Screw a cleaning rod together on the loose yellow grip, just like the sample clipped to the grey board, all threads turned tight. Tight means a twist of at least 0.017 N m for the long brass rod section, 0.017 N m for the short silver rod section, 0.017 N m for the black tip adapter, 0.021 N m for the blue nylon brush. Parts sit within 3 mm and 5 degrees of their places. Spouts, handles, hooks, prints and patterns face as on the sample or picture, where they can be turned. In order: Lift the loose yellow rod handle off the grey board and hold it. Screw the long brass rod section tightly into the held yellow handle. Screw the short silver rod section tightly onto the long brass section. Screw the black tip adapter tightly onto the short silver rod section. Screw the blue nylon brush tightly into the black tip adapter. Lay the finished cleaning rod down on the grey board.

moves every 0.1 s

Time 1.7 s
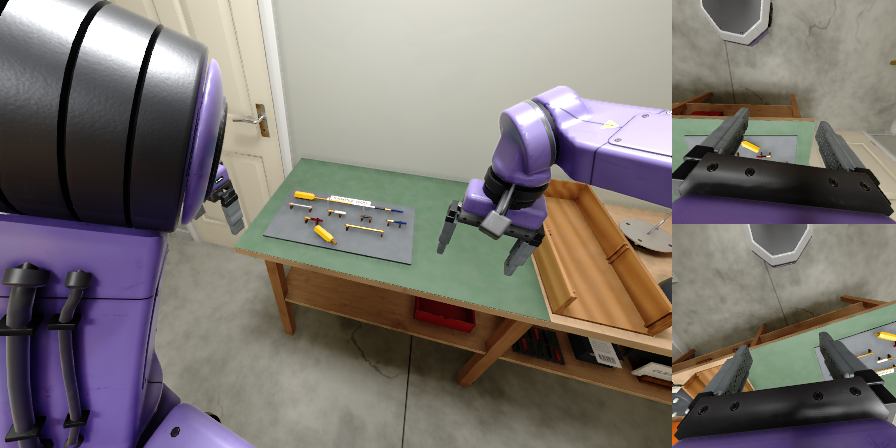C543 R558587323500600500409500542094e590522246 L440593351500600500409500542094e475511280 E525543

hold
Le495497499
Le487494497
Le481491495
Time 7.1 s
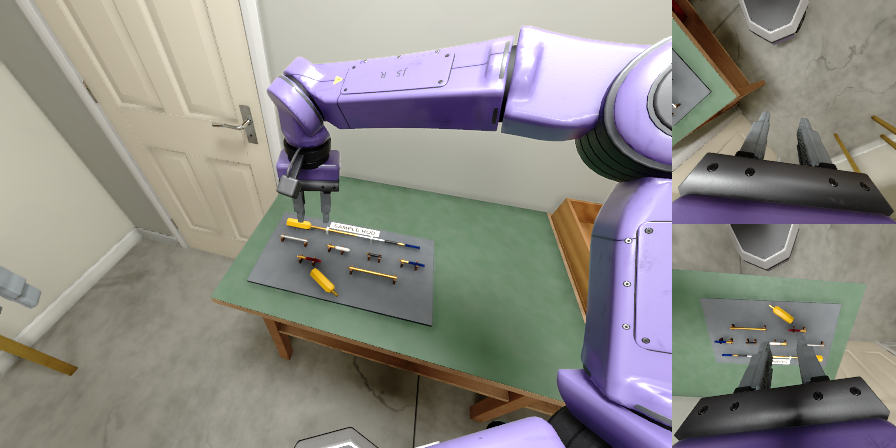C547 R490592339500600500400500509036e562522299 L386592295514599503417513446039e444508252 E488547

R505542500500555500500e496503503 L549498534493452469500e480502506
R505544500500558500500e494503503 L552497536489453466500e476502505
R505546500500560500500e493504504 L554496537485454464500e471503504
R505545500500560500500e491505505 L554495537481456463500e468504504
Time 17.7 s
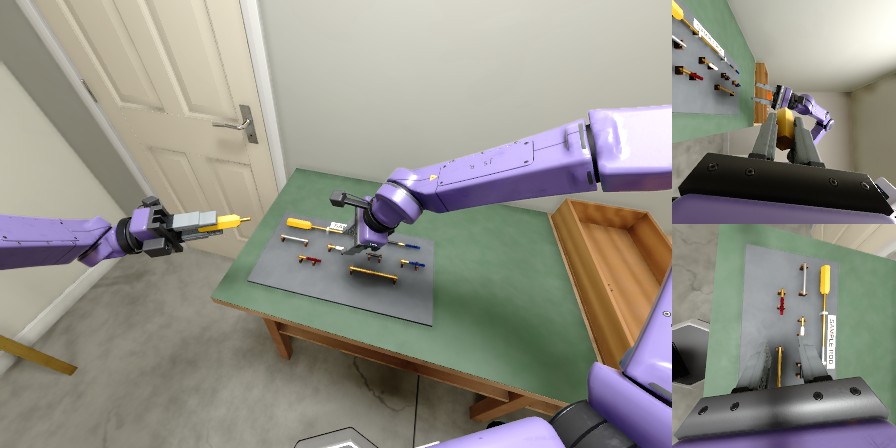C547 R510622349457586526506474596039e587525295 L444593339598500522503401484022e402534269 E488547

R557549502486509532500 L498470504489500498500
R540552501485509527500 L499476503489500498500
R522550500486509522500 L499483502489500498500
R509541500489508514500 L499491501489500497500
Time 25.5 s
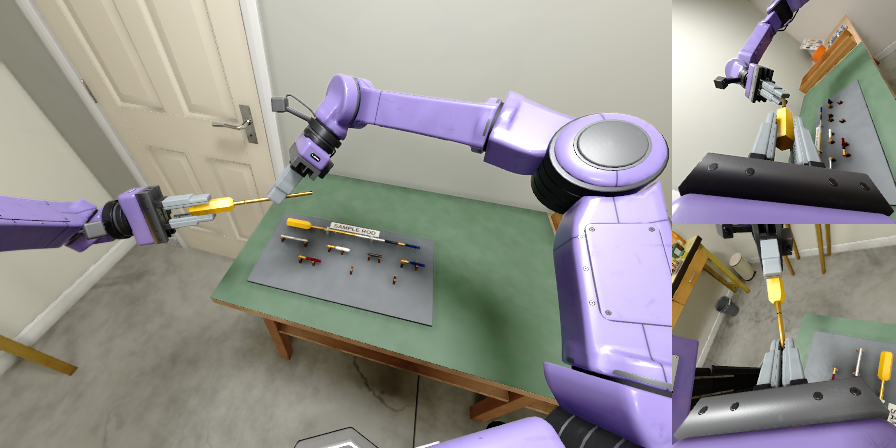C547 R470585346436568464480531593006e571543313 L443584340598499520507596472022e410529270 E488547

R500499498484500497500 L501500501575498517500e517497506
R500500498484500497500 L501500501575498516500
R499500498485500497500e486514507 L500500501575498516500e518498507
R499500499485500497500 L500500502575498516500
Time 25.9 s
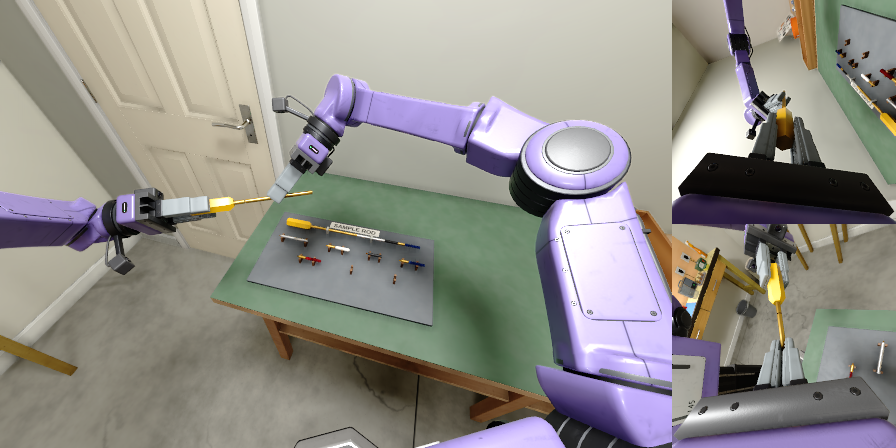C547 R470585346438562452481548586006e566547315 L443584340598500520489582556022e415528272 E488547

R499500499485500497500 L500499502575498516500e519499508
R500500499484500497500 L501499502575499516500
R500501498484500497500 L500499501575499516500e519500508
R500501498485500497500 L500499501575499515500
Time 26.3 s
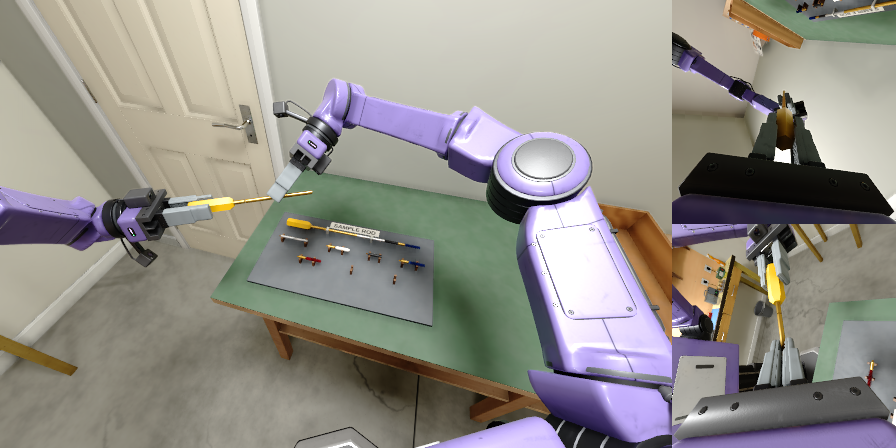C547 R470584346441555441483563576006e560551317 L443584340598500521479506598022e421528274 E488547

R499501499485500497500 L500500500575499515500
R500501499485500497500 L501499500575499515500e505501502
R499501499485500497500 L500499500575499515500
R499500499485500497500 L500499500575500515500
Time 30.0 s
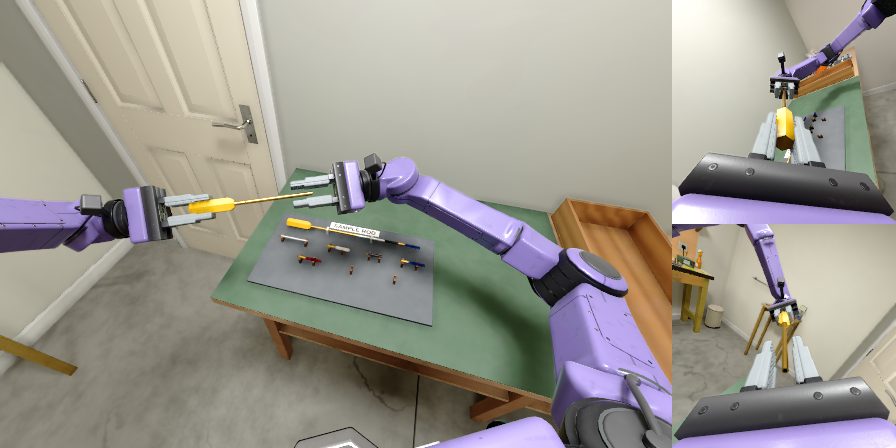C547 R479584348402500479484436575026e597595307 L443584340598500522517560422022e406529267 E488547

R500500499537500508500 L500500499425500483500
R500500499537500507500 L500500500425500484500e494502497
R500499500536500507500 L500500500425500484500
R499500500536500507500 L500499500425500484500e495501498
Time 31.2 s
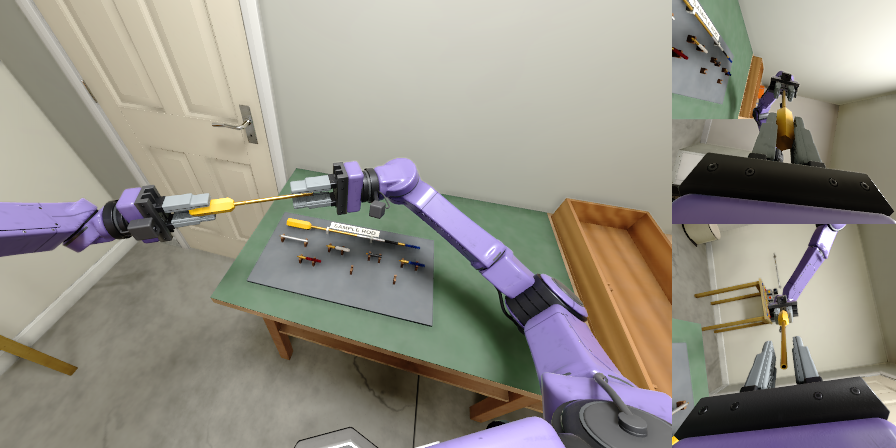C547 R479584348402500479500400500026e591609304 L443584340598500522499400504022e401531265 E488547

hold
L500500500
R500500499500500500474
hold
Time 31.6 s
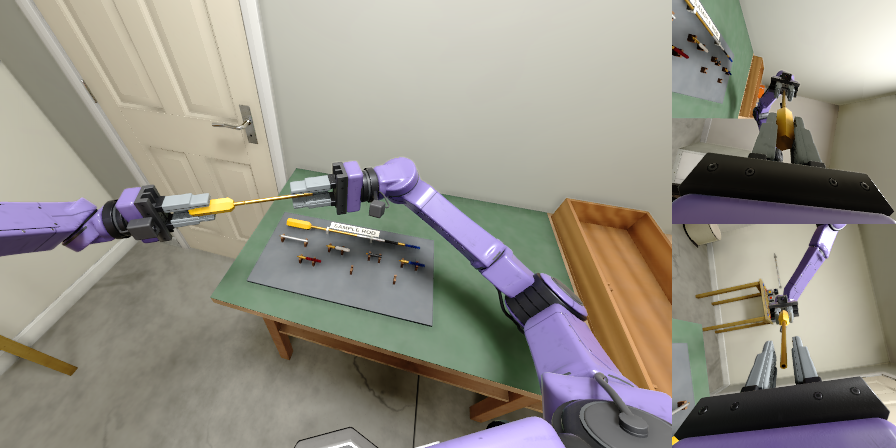C547 R479584348402500478500400500011e591609304 L443584340598500522499400504022e401531265 E488547

L500500500500500499500
hold
hold
L500499500
hold
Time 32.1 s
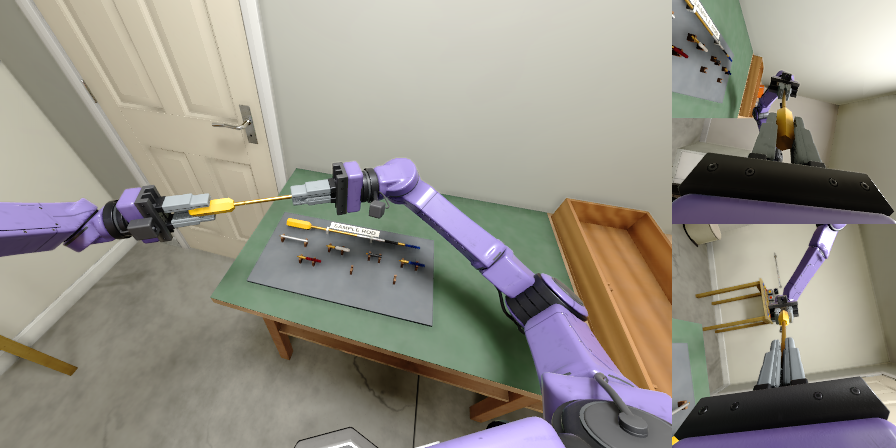C547 R479585348402500479500400500007e591609304 L443585340598500521499400505022e401531265 E488547

hold
R500499500475500495500 L500499500524500505500
R500499500451500490500e508486504 L500499500549499510500e503498501
R500499500432500486500 L500500500568499514500
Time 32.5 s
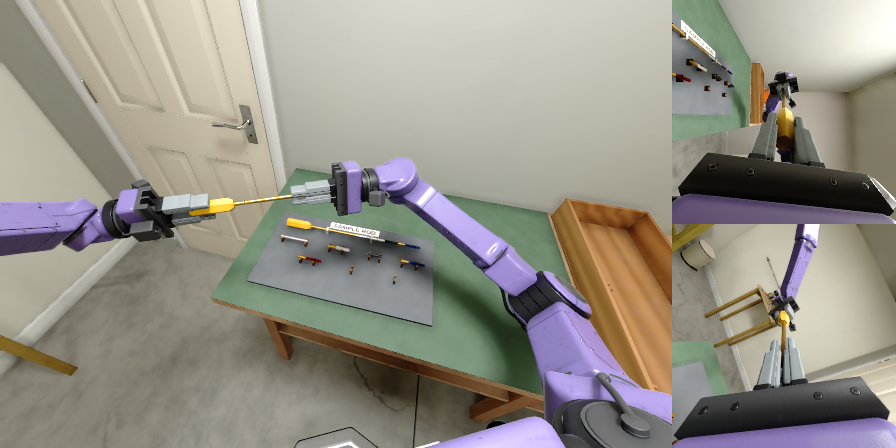C547 R479584348402500479493406532007e592608305 L443584340598500522506404472022e401531265 E488547

R500500499427500485500 L501500500573499515500e507497503
R500500499426500485500 L501500500574500516500
R500499499425500485500 L500500500574499517500e508497503
R500499499425500485500e507482504 L500500500574499517500
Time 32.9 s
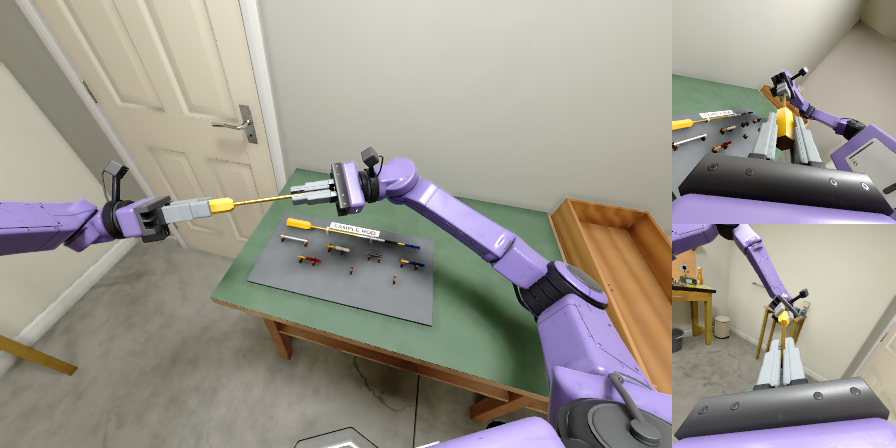C547 R479585348402500479480466592007e595602306 L443584340598499521519461410022e402530266 E488547

R500499499425500485500 L500501500575499517500
R500498500425500485500 L500501500575499517500e509496504
R500499500425500485500e504487503 L500501500575499517500
R500498500425500485500 L500500501574499517500
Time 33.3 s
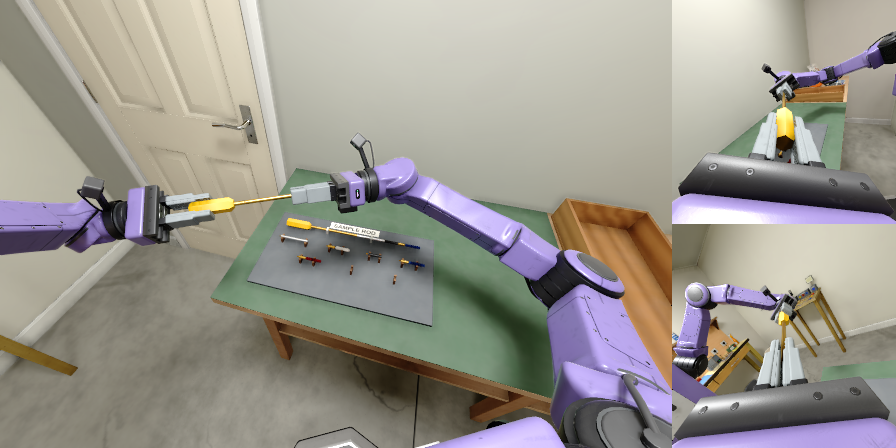C547 R479585348402501479482553583007e597596307 L443584340598498521519548414022e405530267 E488547

R500499499425500485500 L500500501574498518500e512496504
R500499499425500485500 L500500501575498517500
R500499499425500485500e501493501 L500501500575498517500e514495505
R500500499425500484500e500499500 L500500501575498517500
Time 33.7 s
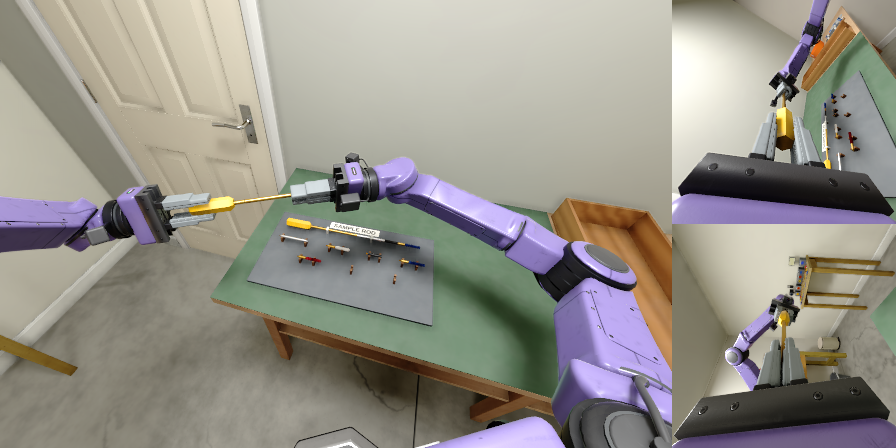C547 R479584348402500479498599512007e598591308 L443584340598499521505598483022e408529268 E488547

R500500499425499484500 L500500501575498517500
R500500499425500485500e499501500 L500500501575498517500e514496505
R500500499425500484500e500500500 L500499501575498516500
R500500498425500484500e499502500 L500499501575498516500
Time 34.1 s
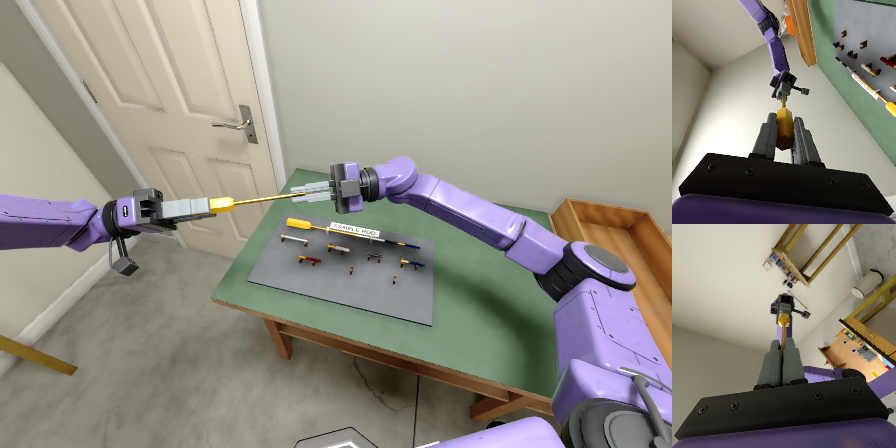C547 R479584348402500479515572432007e598591308 L443585340598500521487575565022e412528270 E488547

R500501499425500485500e500500500 L500499501575498516500
R500501499425500485500e499502500 L500499501575498515500
R500501499425499484500e499502500 L500499501575499515500
R499500499425499484500e498502501 L500498501575499515500
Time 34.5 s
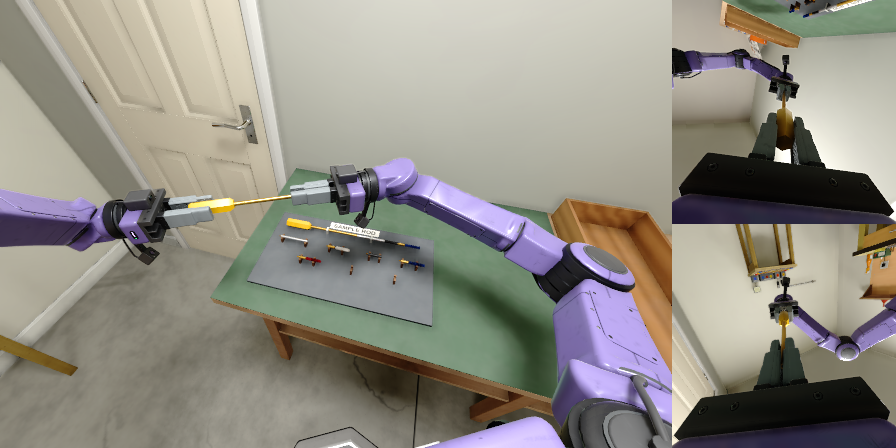C547 R479584348402500479521490403007e598592308 L443585340598501521479495598022e417528273 E488547

R499500499425500484500e499500501 L500498501575499515500
R499500499425500484500 L500498501576499514500
R500500499425500484500 L501499500576499514500e516503508
R500501500425500484500 L500499500575499514500
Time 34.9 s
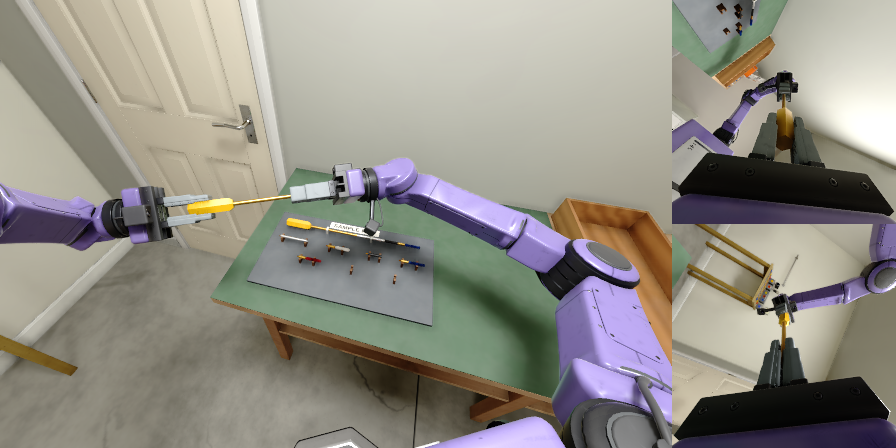C547 R479584348402500479511416447007e599590308 L443585340598500521488419557022e422528275 E488547

R500501500429500485500 L501499500571499514500e520504509
R500500500450500490500 L501499501551499510500
R500500500473500495500
R500500500491500498500
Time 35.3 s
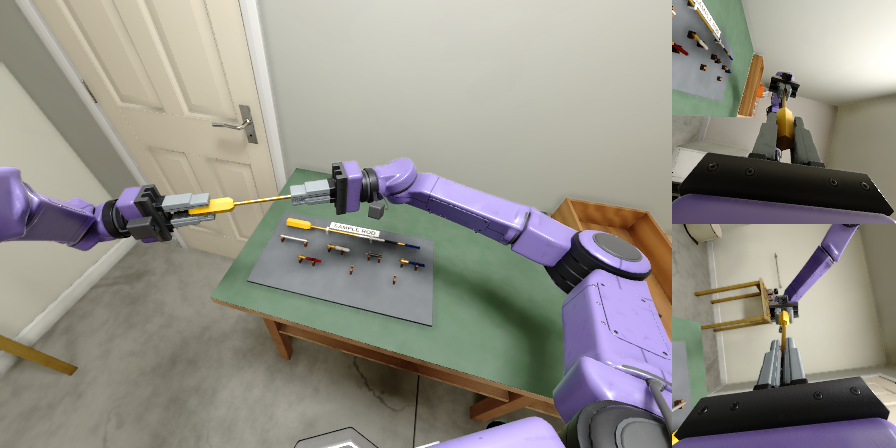C547 R479584348402500479500400499007e599585309 L443584340598500521499400506022e427530277 E488547

hold
hold
hold
R500500499500500500517
hold
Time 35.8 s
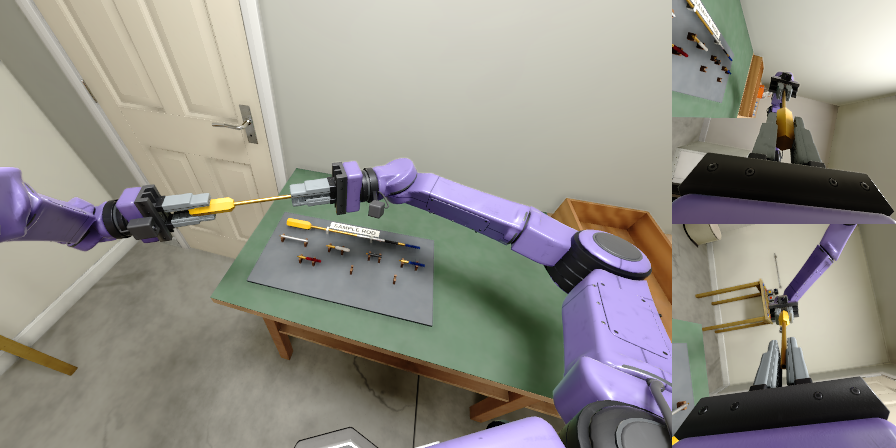C547 R479584348402500479500400500024e599585309 L443584340598500522499400506022e428530277 E488547

L500499499501500500500
R500499500
hold
L500500500
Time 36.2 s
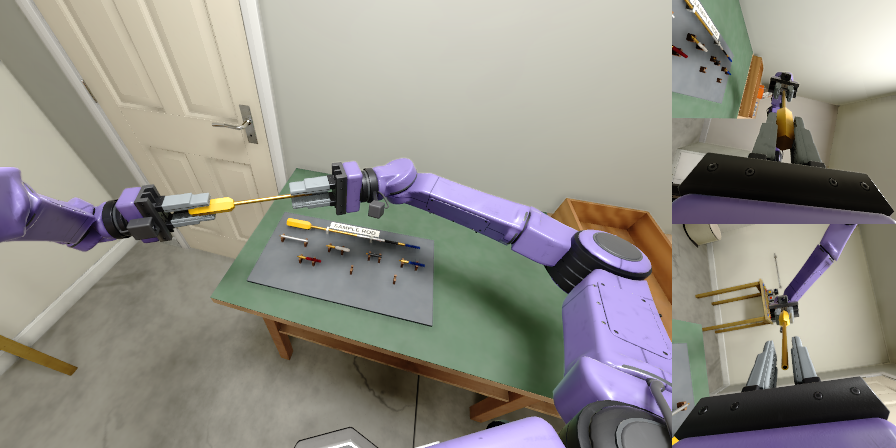C547 R479584348402500479500400500024e599585309 L443584340598500522499400505022e428529277 E488547

hold
hold
R500500500525500505500 L500500500475500494500
R500500500549500511500 L500500500451500489500e489497495
R500500499568500515500 L500499499432500485500
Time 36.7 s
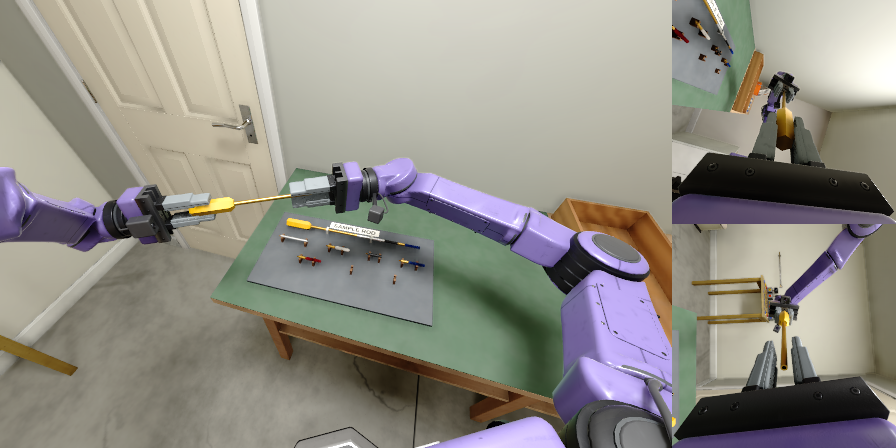C547 R479584348402500478505403477024e599586309 L443585340598500522494404528022e426529277 E488547

R499500499573500516500 L500499499427500484500e484497493
R500500500575500516500 L500499499426500484500
R500500500575500516500 L500500500426500484500e484498493
R500500500575500516500 L500500500426500483500
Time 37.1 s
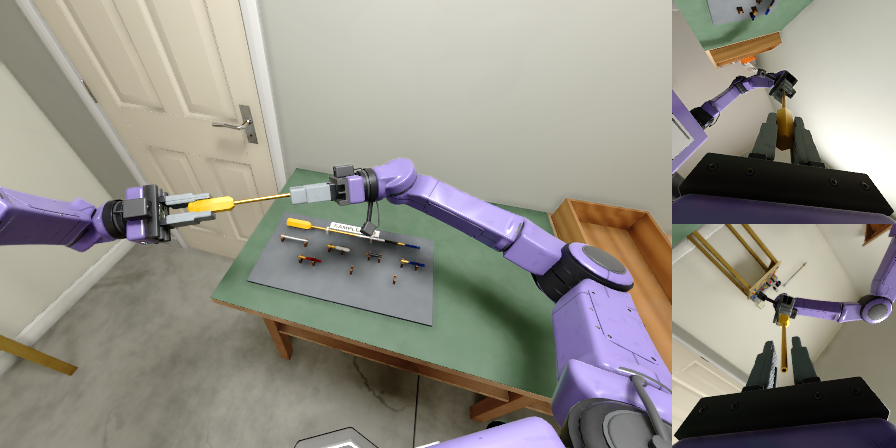C547 R478584348402500478520456412024e598593308 L444584340598500522480461590022e420528274 E488547

R500500500571500515500e494519497 L499500500429500484500e485500494
R500500500550500510500 L500499500450500488500
R500500500527500506500 L500499499473501494500
hold
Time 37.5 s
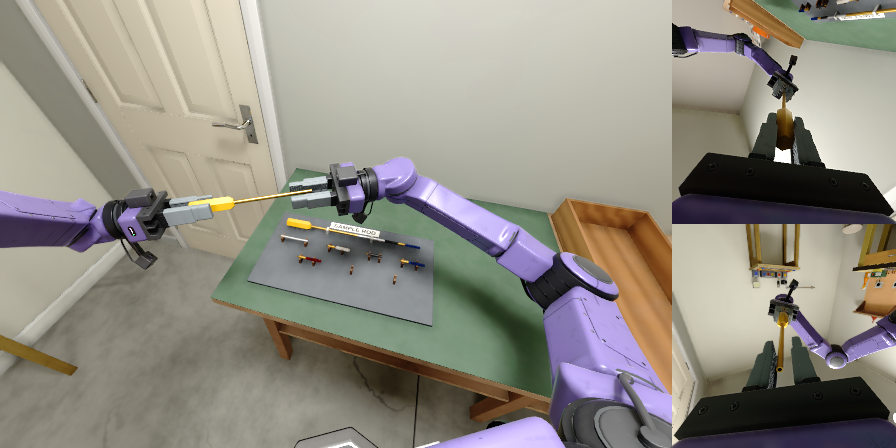C547 R478584348402500478522521405024e596597307 L444585340598500522479526594022e417528272 E488547

hold
hold
hold
R500499499499500500476
hold
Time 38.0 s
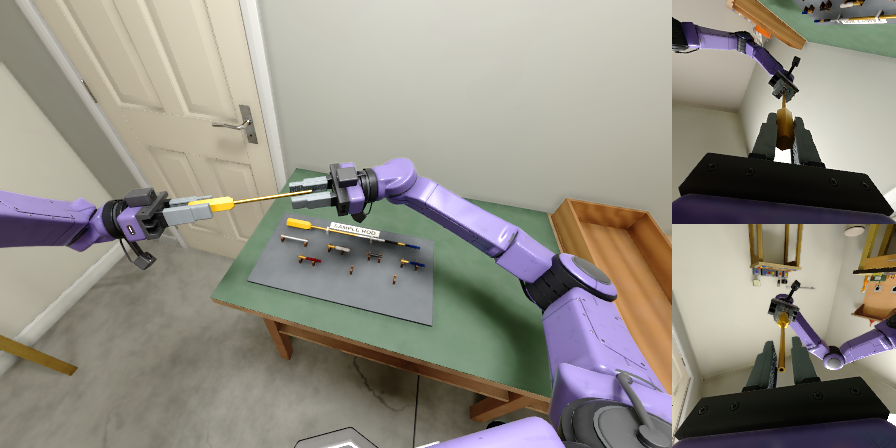C547 R478585348402500478521523405015e596598307 L443584340598500521479528594022e416528272 E488547

hold
R500500499500500500500
hold
hold
R500500499476500495500 L500500501524499505500
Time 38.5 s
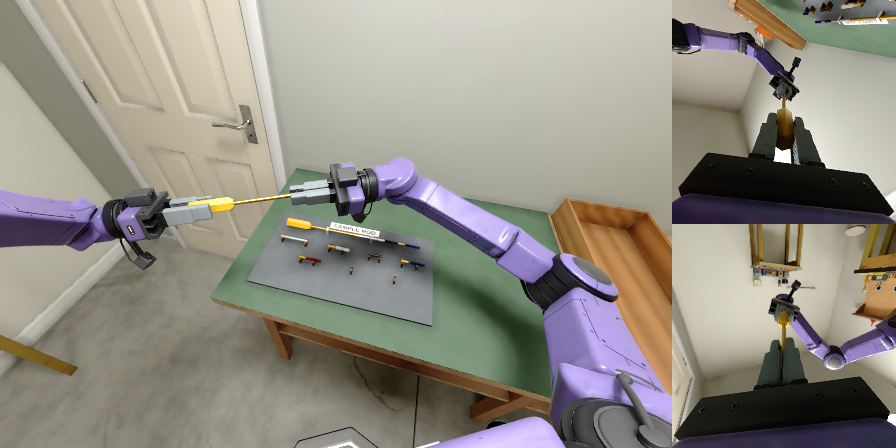C547 R478584348402500479521522405007e596598307 L444585340598500520480527594022e416528272 E488547

R500500499451500489500 L500499501548499510500e511500504
R500499499432499485500 L500499501567499513500
R500500499427499484500 L500499500572499515500e518500507
R500500500426499484500 L500500500574499515500
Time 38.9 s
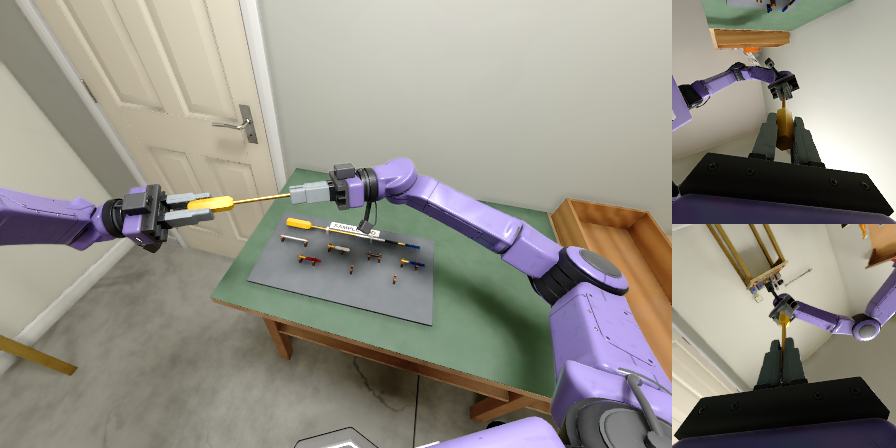C547 R478584348402500479519457412007e598593308 L443584340598500521480463591022e420528274 E488547

R500500500426500484500 L500500500574499515500e519502508
R500500500425500484500 L501500500574500515500
R500500500428500485500 L501499499571500515500
R500500500449500490500 L501499499551500511500
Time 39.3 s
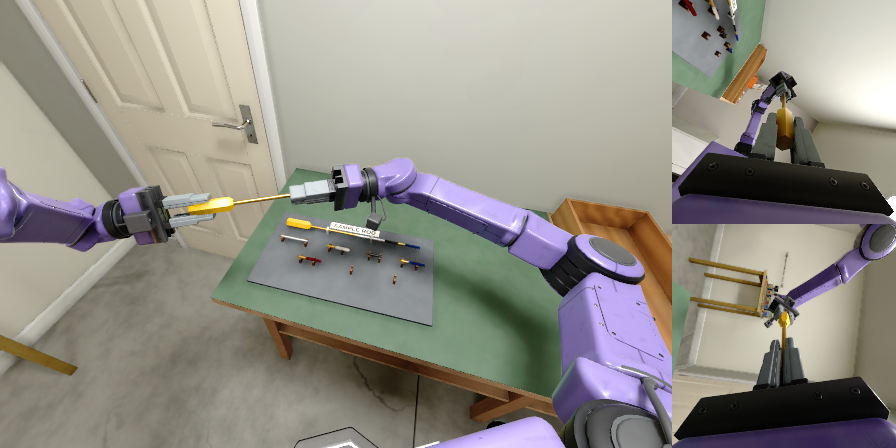C547 R478584348402500478505403476007e599587309 L443584340598500522493405531022e426529276 E488547

R500500500472500494500
hold
hold
L500500500501501500500
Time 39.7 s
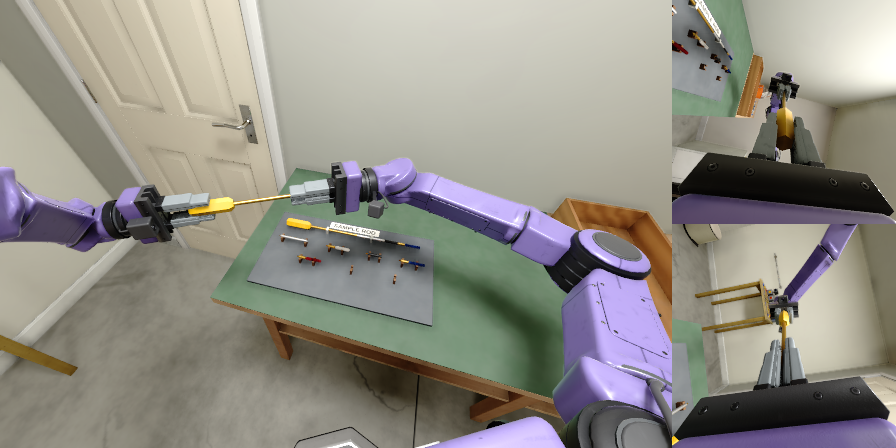C547 R478584348402500478500400499007e599585309 L443584340598500522498400509022e427529277 E488547

hold
hold
hold
R500500499500500500517 L500499499501501500500
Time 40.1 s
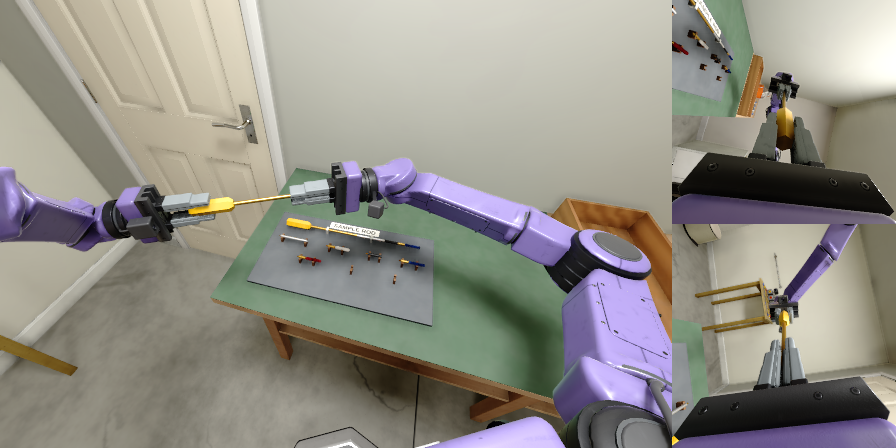C547 R478584348402500479500400499007e599585309 L443584340598500522498400508022e427529277 E488547

hold
R500500500
L500500500
hold
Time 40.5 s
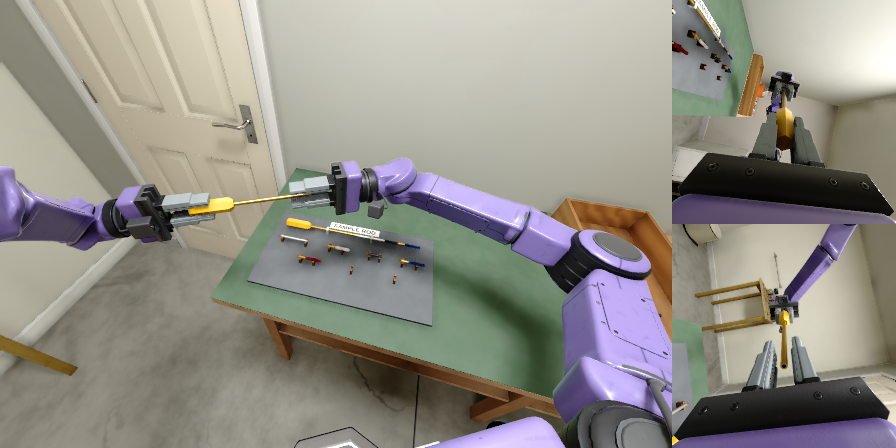C547 R478584348402500479500400499024e599585309 L443584340598500521499400507022e427529277 E488547

hold
hold
R503499500514500503500 L500500500475499494500e498499499
R506499501529500506500 L500500500451499489500
R513500502546500510500 L500499500432500485500
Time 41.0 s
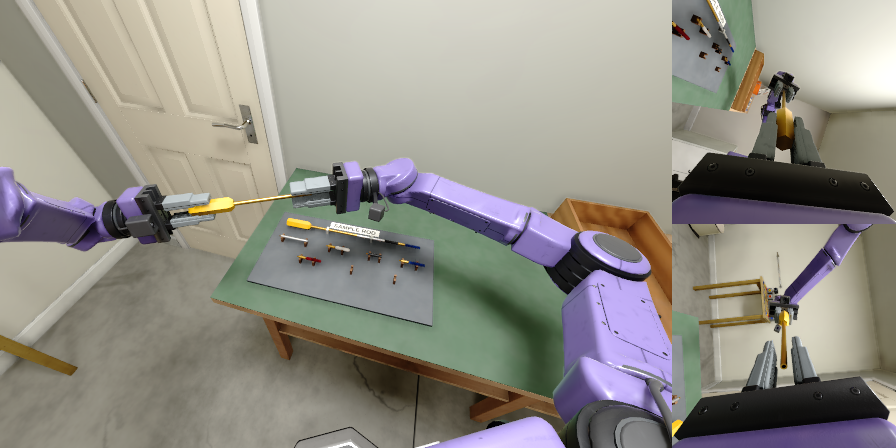C547 R479584348402500479503401486024e599586308 L443585340598500522493405530022e426529277 E488547

R519500504556500512500 L500499499427500484500e484497492
R527501506562500513500 L500499499426500484500
R532503509564500513500 L500499499426500484500e486498493
R527512514565500512500 L501499500426500484500
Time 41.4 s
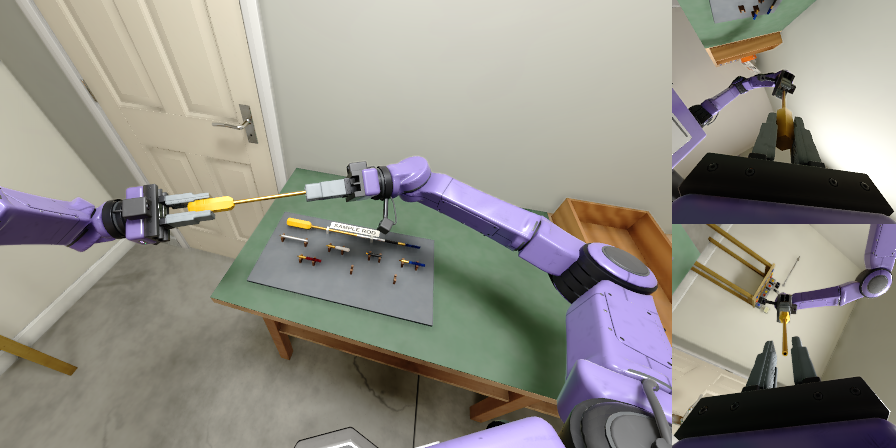C547 R487584350402500479516433427024e603590305 L443584340598500522480463591022e420528274 E488547

R515522519565500511500 L500500500426500484500e484499494
R498531521566500508500e484520505 L500500500425500483500
R485535522566500505500e479519508 L499500500425500483500
R478536521567499501500e476515510 L499500500425500483500e486501494
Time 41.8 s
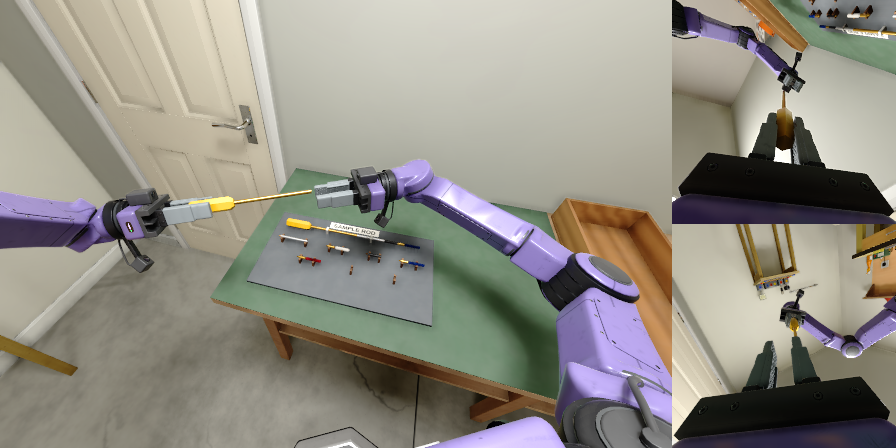C547 R489594357402505480520504402024e599596305 L443585340598500522481550585022e415528271 E488547

R476536521568499497500 L499499500426500483500
R476537521568497493500 L500499500426500483500e487502495
R476538522568495490500 L500499500426500483500
R476538522568492488500 L500500500425500483500e490502495
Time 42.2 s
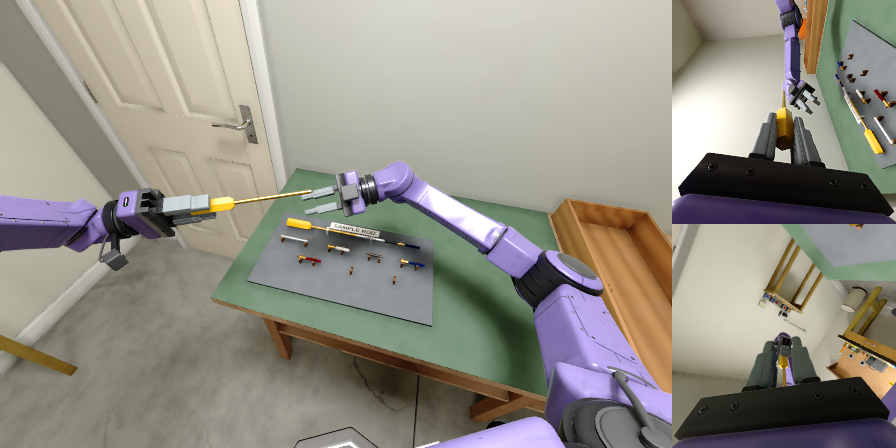C547 R481606364403523488525571435024e591598309 L443585340598500522496599515022e410528269 E488547

R477538522567489485500 L500500500425500483500
R477538522566485483500 L500500499425500483500e491502496
R478538522565482480500 L500499499426501483500
R480539521563478479500 L500499499426501483500e492502496
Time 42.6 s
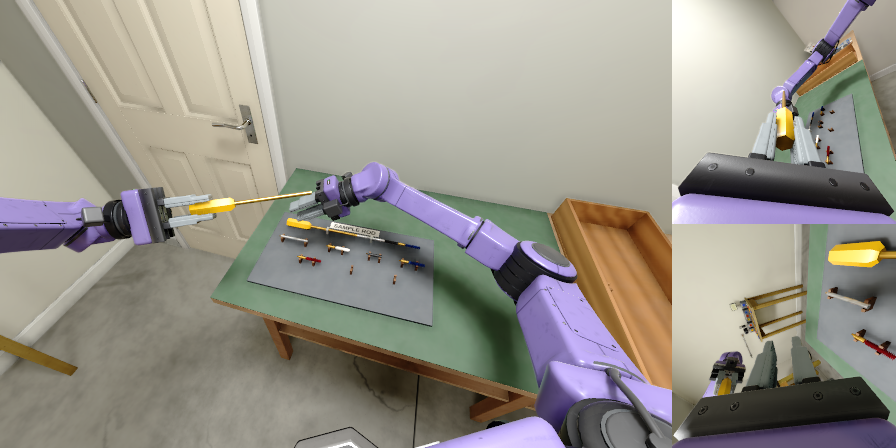C547 R473619371411545499544589507024e583597314 L444585340598500522515574434022e407529268 E488547

R483540519561475478500 L499499500425500484500
R487540515558472478500 L500500500425500484500e494501496
R492539511555470478500 L500500500425500484500
R497535506548470479500 L501500500425500483500e494502497
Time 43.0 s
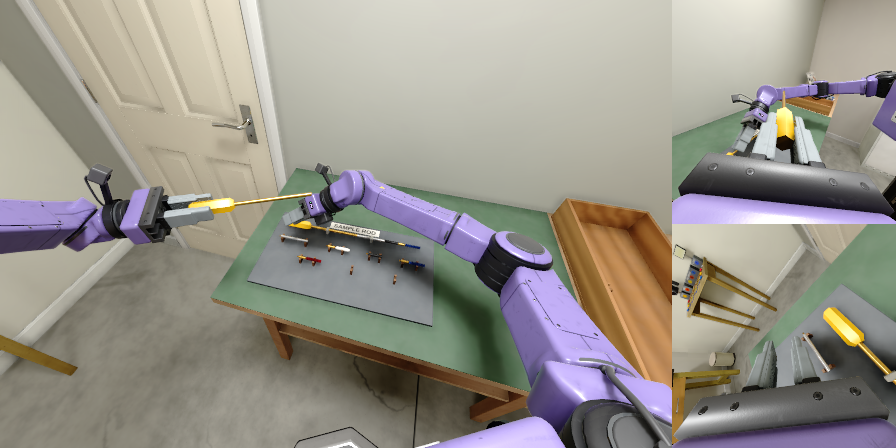C547 R468633377422562511548548573024e575594317 L443585340598500521521494403022e404530266 E488547

R501532504540473481500 L500499499425500483500
R501525502530478486500 L500499500425500484500e495501497
R502521501521483490500 L500500499426500484500
R501514500512490494500 L500499500426500484500e496501498
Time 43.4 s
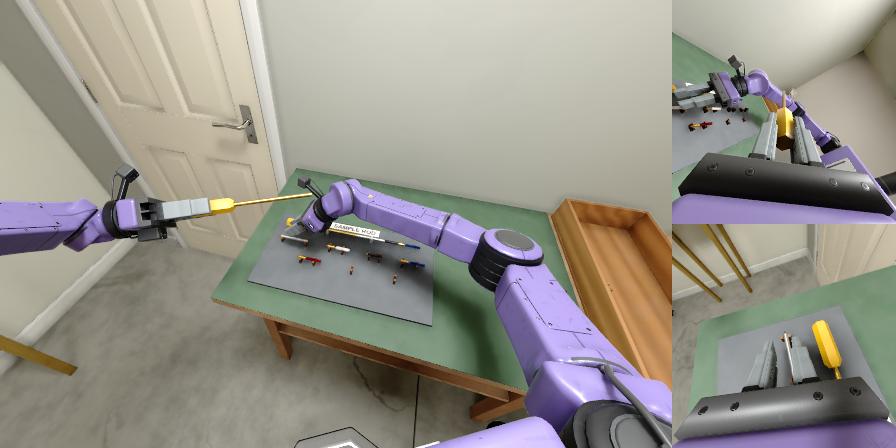C547 R468643378430570517529506596024e572594317 L443585340598500521512418444022e402531265 E488547

R501510499506495497500 L500500500429500484500
L500499500449500489500
L500500500473500494500
R500500500
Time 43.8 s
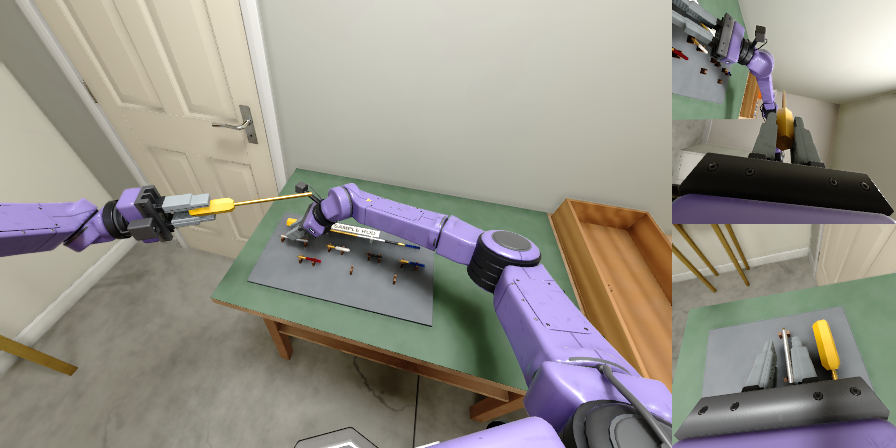C547 R468645378432571518525500597024e571594317 L443585340598500521499400505022e400531264 E488547

hold
hold
hold
R500505500
R499511500
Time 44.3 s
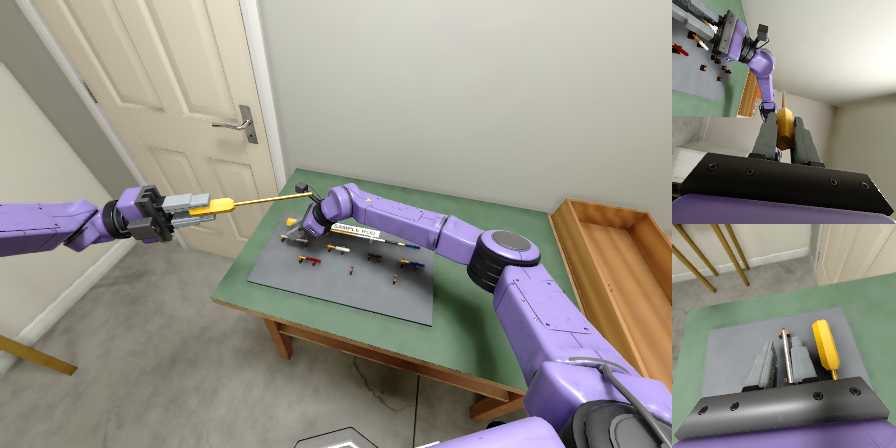C547 R468646378432571518525500597024e571594317 L443585340598500521498400507022e400531264 E488547

R499516501
R499517501
R499514501
R499511500
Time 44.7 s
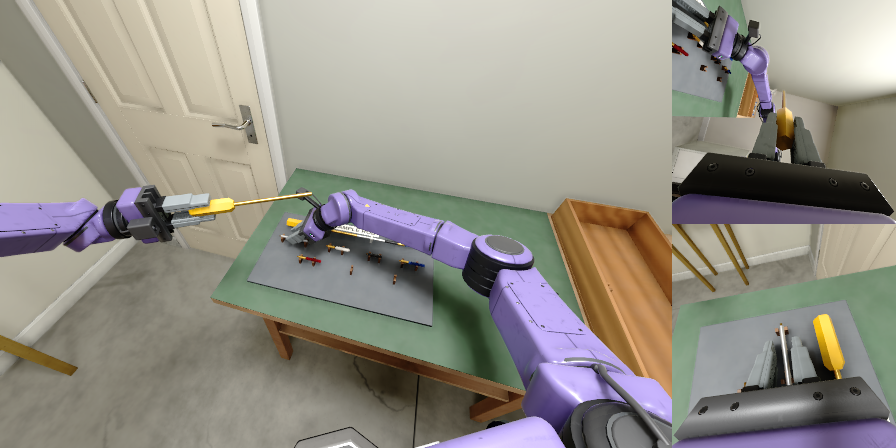C547 R468651378432571517525500597024e570597316 L443585340598500521498400507022e400531264 E488547

hold
hold
hold
R501500500500500500476
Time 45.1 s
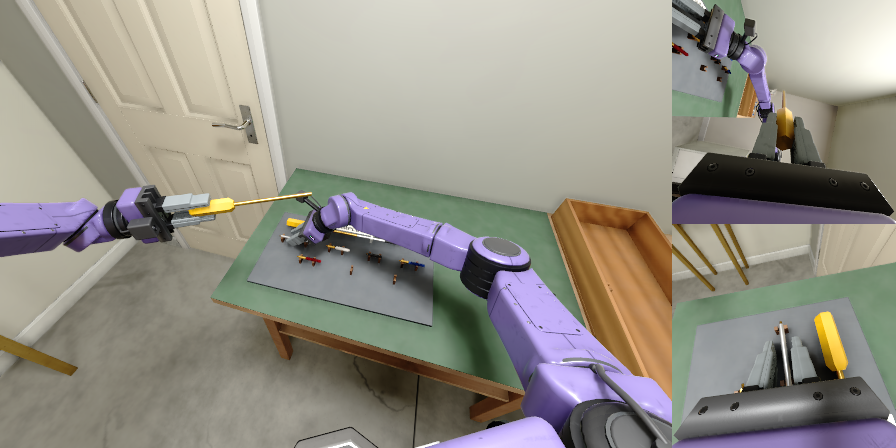C547 R467653378432571518525500597024e569598316 L443585340598500521498400507022e400531264 E488547

hold
hold
hold
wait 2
R500494500
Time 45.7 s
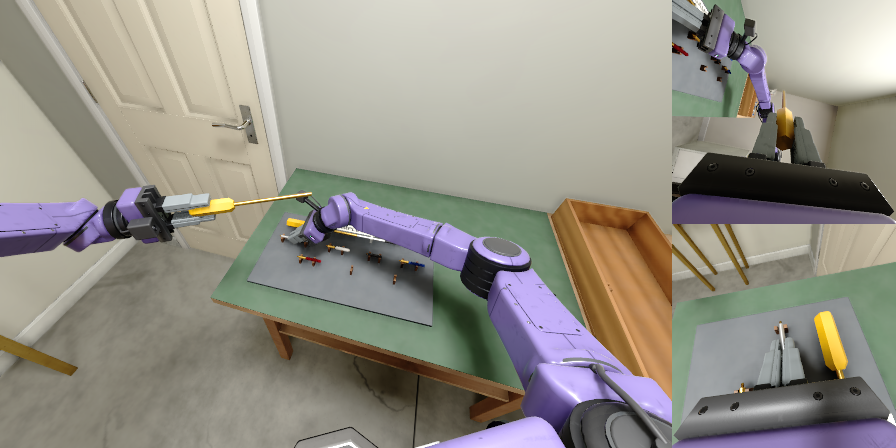C547 R468653378431571517525500597006e569598316 L443585340598500521498400507022e400531264 E488547

R500485500
R501470499
R504456497
R515444491501497500500
